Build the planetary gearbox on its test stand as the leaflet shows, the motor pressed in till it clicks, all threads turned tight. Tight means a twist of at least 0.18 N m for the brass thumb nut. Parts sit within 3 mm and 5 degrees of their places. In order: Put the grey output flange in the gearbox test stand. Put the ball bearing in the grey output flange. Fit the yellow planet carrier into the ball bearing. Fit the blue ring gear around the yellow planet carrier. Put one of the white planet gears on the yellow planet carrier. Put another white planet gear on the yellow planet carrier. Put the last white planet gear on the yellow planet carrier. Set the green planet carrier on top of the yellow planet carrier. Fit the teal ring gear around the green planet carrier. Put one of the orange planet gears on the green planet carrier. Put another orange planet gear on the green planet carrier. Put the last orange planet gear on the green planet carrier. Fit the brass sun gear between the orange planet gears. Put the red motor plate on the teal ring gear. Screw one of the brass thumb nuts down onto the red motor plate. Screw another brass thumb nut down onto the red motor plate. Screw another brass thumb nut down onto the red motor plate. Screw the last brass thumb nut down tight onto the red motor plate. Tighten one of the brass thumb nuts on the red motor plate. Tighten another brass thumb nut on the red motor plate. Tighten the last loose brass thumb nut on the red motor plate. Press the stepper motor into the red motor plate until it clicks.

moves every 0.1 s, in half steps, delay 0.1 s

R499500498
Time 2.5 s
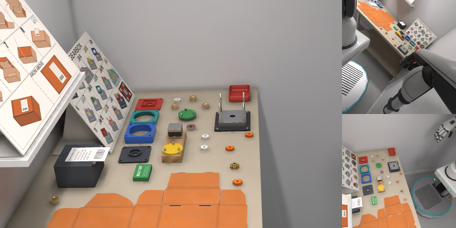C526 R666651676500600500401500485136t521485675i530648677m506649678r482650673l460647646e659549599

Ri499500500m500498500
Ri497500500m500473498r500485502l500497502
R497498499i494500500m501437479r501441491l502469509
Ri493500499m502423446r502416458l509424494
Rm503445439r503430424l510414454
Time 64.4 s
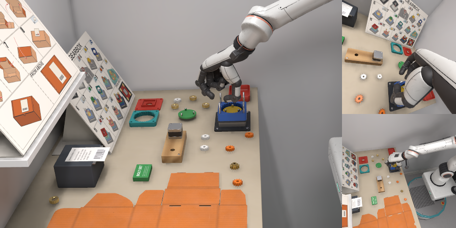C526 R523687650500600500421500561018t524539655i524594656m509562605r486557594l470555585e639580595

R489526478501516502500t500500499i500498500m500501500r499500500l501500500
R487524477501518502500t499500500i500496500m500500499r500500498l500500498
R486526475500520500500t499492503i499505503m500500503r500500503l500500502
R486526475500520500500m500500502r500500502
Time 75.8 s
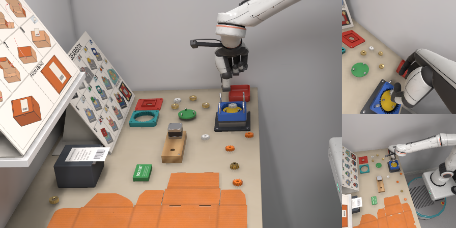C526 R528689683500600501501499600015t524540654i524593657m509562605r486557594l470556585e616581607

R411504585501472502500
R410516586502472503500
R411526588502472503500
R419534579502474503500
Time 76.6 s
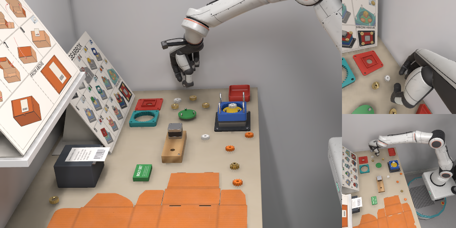C526 R494699716502600500463501593017t524540654i524594657m509562605r486557594l470556585e588597630

R492518506
hold
hold
R500498497
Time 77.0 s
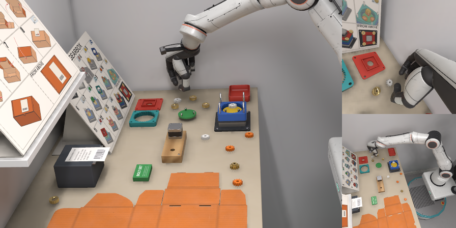C526 R491704719500600501461499592017t524540654i524594657m509562605r486557594l470556585e586600633

hold
hold
hold
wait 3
R499506496
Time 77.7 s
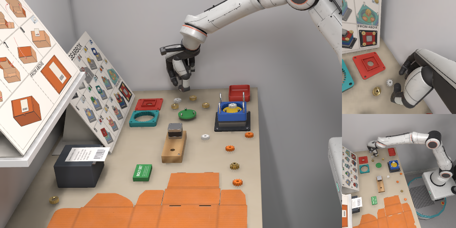C526 R491704718500600502461498592017t524540654i524594657m509562605r486557594l470556585e586600633

R496516495500498500500
R494526495
R492530496
R495532496501500502500
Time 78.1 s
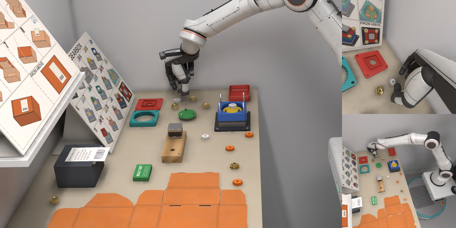C526 R489709718500600501460499592017t524540654i524594657m509562605r486557594l470556585e584601633

R500530497
R502520499
R502510499
hold
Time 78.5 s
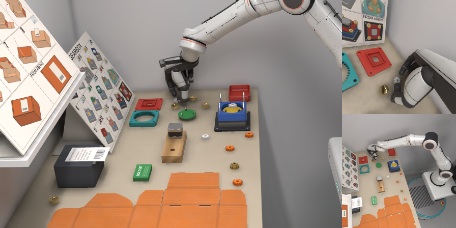C526 R489714718499600502460498592017t524540654i524594657m509562605r486557594l470556585e582603634

R502500499
hold
Rt500503501i500497500
Rt500505500i500495500
Rt500505500
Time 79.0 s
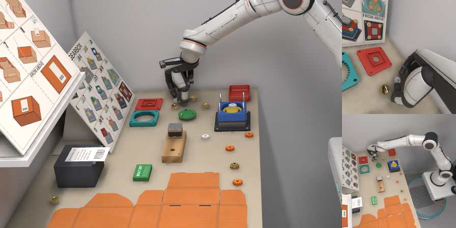C526 R489715718499600502460498592015t524541655i524592657m509562605r486557594l470556585e582603635

Ri501495500
Ri501495500
Rt500501500i501495500
Rt500502500i500495500
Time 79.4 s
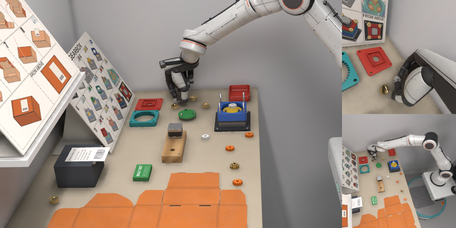C526 R489715718499600502460498592008t524545655i525586657m509562605r486557594l470556585e582603635

Rt500500499i500498498r500500499
Rt500503498i500497497m500500496r500500496l501500496
Rm500499495
Rt501505499i501496499r500500496l501501496
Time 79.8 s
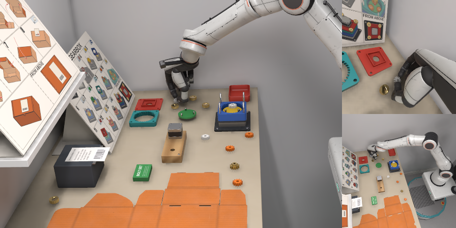C526 R489715718499600502460498592008t524544654i525585656m509562603r486557591l470556582e582603635

Rm500500495r500500496l501501496
Rm500500495r500500496
Rr500501496l500501497
Rm500500496r500501496l500501497
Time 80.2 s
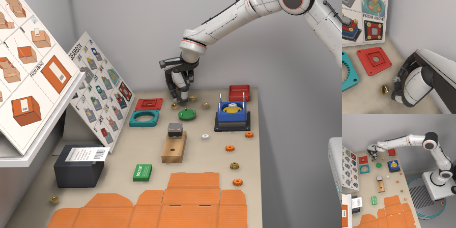C526 R489715718499600502460498592007t524545655i526586657m509561596r486557587l470557578e582603635

hold
R502494499m500501497r499501497l500501498
R505488496500498500500
R512476486500492500500m500502498r499502498
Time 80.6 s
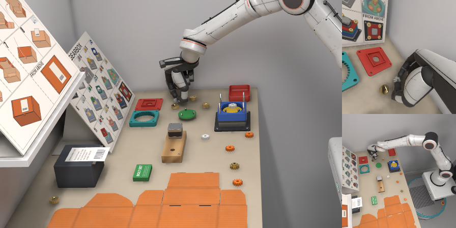C526 R489714717499600502460498592008t524544655i526585657m509562593r486558583l470558575e582603634

R522468473500486500500
R535460456501476502500
R545458443500468500500
R550452437500464500500
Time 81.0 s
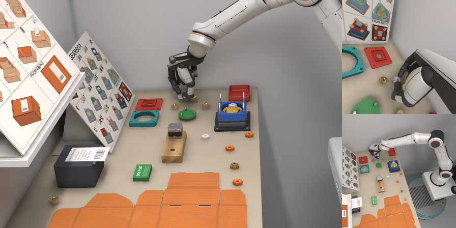C526 R494708711499600503448497585009t525544655i526585657m509563591r485560582l469559574e589597630

R550450440497466500500
R543452450497472500500
R533454460497476500500
R529458463496478498500
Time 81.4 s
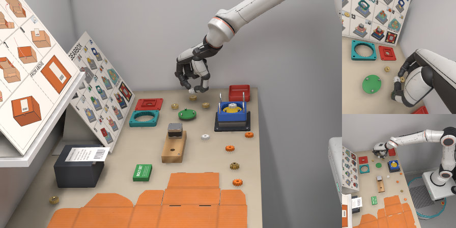C526 R504697699498600503429496571009t525544655i526585657m509563591r485560582l469559574e603587621

R529460463496480498500
R529468463497480500500
R528476464497478500500
R528486464496478498500
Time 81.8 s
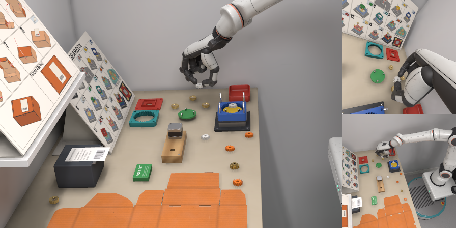C526 R510690691498600503419497559009t525544655i526585657m509563591r485560582l469559574e612583615

R529494463497478500500
R535498456497476500500
R540498450497472500500
R542498446497468500500
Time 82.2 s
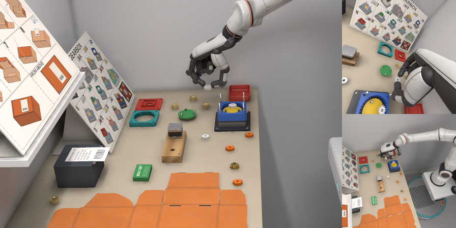C526 R517689682498600502410497543009t525544655i526585657m509563591r485560582l469559574e619581610

R543502445497468500500
R541512449496470498500
R536526455496474498500
R524538472497482500500
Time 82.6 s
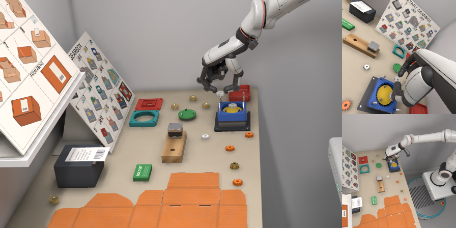C526 R526691671498600501402498522009t525544655i526585657m509563591r485560582l469559574e626580604

R514544485497490500500
R505540494
R500530497
R502516499
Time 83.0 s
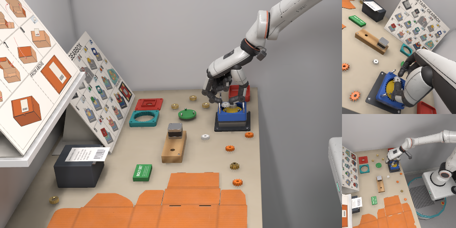C526 R528699668498600500401498515009t525544655i526585657m509563591r485560582l469559574e625580605

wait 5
R500500500
hold
hold
hold
R500500500498498501500
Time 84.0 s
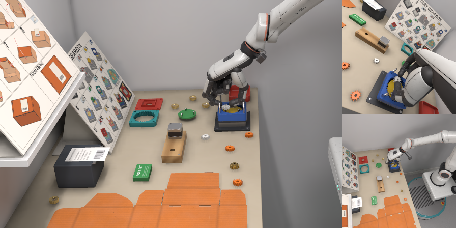C526 R528701668498600500401498515009t525544655i526585657m509563591r485560582l469559574e624580607

R500502500497498500500
R500504500
R499506498
R500506500
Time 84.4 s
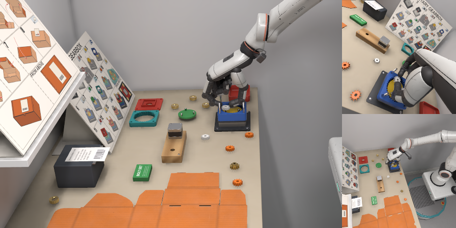C526 R528701668498600499401499514009t525544655i526585657m509563591r485560582l469559574e623580608

R502506499
hold
hold
hold
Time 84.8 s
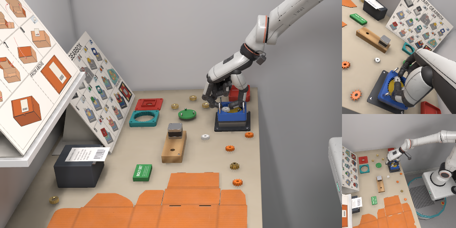C526 R528703668498600499401499515009t525544655i526585657m509563591r485560582l469559574e622580608

Rt500503499i500498499
Rt500499500i500499500
Ri500501500
Rt500498500i500502500
Rt500497500i500505500m500500502r500499501l500500501
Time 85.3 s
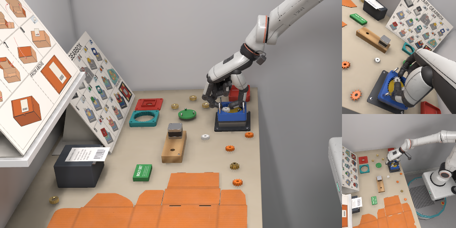C526 R528703668498600499401499514009t524544655i525586657m509563591r485560582l469559574e622580608

Ri499505500m500499507r500497504l500498505
Rt500499500m500500508r501496505l500499505
Rm499500508r500499508l500500504
Rm499499507r500500506l500500502
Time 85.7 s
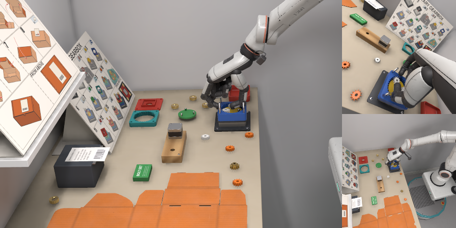C526 R528703668498600499401499514014t524541655i525591657m509563598r486556586l469557579e622580608

Rm500500503r500501505l500500502
Rm500500503r500500503l500500502
Rm500500502l501500502
Rr500500502
Rl501499501
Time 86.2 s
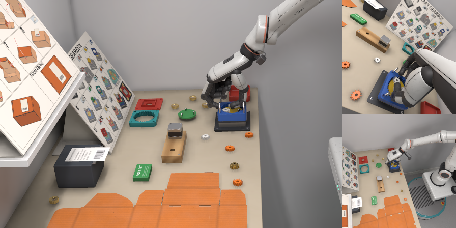C526 R528703668498600499401499514014t524542655i524592657m509562604r486557593l469557582e622580608

Rm500500501l500499501
R500492500l500499501
R500480500l500499501
R499466498l501499501
R499456496500504500500
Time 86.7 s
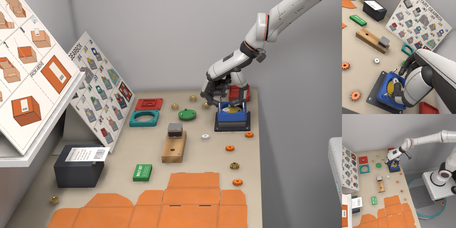C526 R528700668498600499401498514014t524542655i524592657m509562605r486557594l469556584e623580607

R496460491500510500500t500498499i500502499
R488474484500516500500
R484490479502520499500
R483498475502524499500
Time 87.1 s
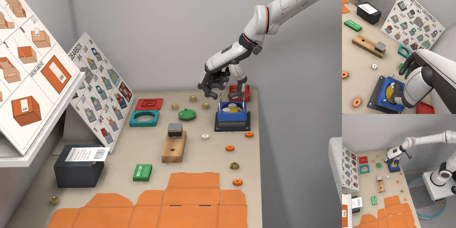C526 R526693665498600499403499524016t524540654i525593656m509562605r486557594l470555584e627579603

R483498475500524500500
R486498478501520502500
R488498484501516502500
R489500486500516500500
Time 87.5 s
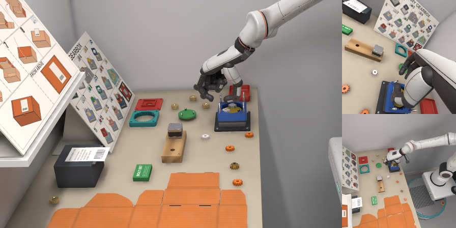C526 R523693660498600500408499539017t524540654i525593656m509562605r486557594l470555584e630579600

R489500486500516500500
R490500483500516500500
R490502483500516500500
R489506486502514499500
